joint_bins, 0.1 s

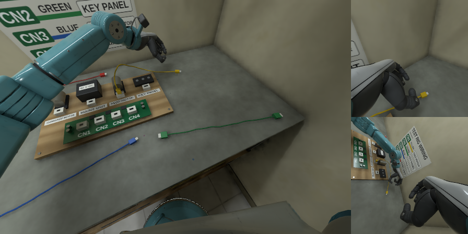R joints 130 36 -55 78 90 -101 -7, 596 -209 1122, 16 -13 -98, 64 77 0, 8, tips 18 30 107, 18 64 108, 7 43 74. L joints 99 14 -68 66 76 -50 51, 723 -46 872, -11 -65 -75, -99 17 0, 15, tips 17 -26 106, 17 -68 107, 6 -43 74. Torso joints 105. Base. Camera 238 -11 1141, 56 -8 -83, -15 -99 0

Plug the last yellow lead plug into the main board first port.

128 128 128 128 128 128 128 22 128 128 128 128 128 128 128 128 128 125 123 126 125 124 132 130 40 128 128 128 128 128 128 128 128 128 128 128 128 128
